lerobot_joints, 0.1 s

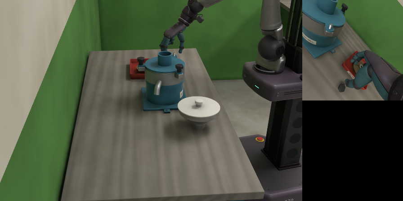R joints -16 14 -55 112 56 44 -79, 470 -159 125, 0 0 -100, 99 12 0, 57, tips 15 11 124, 23 83 125, 7 83 125, -10 40 66, -21 39 60. Torso joints 490. Base. Camera 996 1455 784, -22 -85 -48, -97 25 0
{"j1.pos": -16.4, "j2.pos": 13.9, "j3.pos": -55.1, "j4.pos": 112.3, "j5.pos": 56.3, "j6.pos": 43.8, "j7.pos": -78.8, "grip.pos": 59, "thumb_x.pos": 14.7, "thumb_y.pos": 10.9, "thumb_z.pos": 124.2, "index_x.pos": 23.4, "index_y.pos": 82.8, "index_z.pos": 124.9, "middle_x.pos": 6.5, "middle_y.pos": 82.8, "middle_z.pos": 125.0, "ring_x.pos": -9.9, "ring_y.pos": 39.8, "ring_z.pos": 66.2, "little_x.pos": -21.1, "little_y.pos": 38.8, "little_z.pos": 59.8, "t1.pos": 490.3, "forward.pos": 0.0, "left.pos": 0.0, "turn_left.pos": 0.0}

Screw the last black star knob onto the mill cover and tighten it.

{"j1.pos": -6.4, "j2.pos": 17.5, "j3.pos": -52.1, "j4.pos": 117.5, "j5.pos": 66.4, "j6.pos": 44.4, "j7.pos": -94.6, "grip.pos": 60, "thumb_x.pos": 14.7, "thumb_y.pos": 10.8, "thumb_z.pos": 124.2, "index_x.pos": 23.4, "index_y.pos": 83.0, "index_z.pos": 124.9, "middle_x.pos": 6.5, "middle_y.pos": 83.2, "middle_z.pos": 125.0, "ring_x.pos": -10.0, "ring_y.pos": 40.1, "ring_z.pos": 65.5, "little_x.pos": -21.1, "little_y.pos": 39.2, "little_z.pos": 59.6, "t1.pos": 490.3, "forward.pos": 0.1, "left.pos": 0.0, "turn_left.pos": 0.0}
